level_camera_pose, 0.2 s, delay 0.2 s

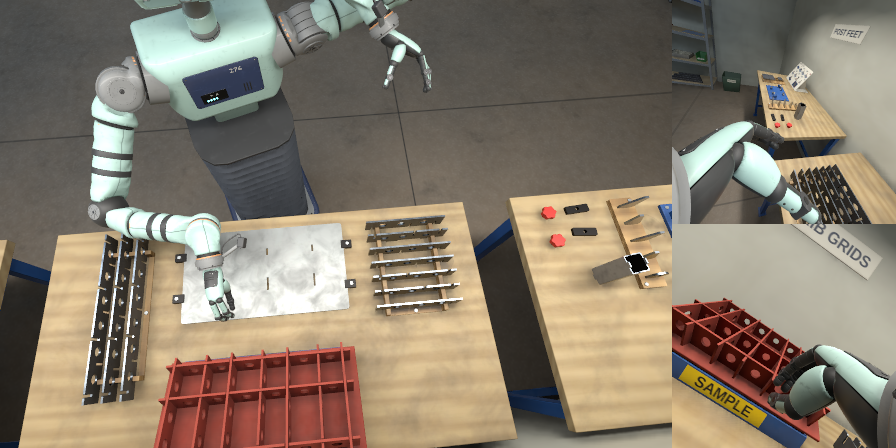R -254 923 130, 27 82 -51, -2 -52 -85, 10, tips 13 29 103, 18 51 105, 4 53 105. L 157 650 574, -1 55 -83, -96 -24 -15, 81, tips 13 10 103, 18 -89 104, 3 -89 105. Base. Camera 1069, 0 93 36, 100 0 0
R436731282527582449498448415010t500500500i500500500m500500500 L539662394499555417404476485081t500500500i500500500m500500500 B500500500

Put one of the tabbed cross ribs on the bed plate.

R437731282526582449498448415017t500496501i500503501m500502500 L539663393499555417404476485081 B520602505
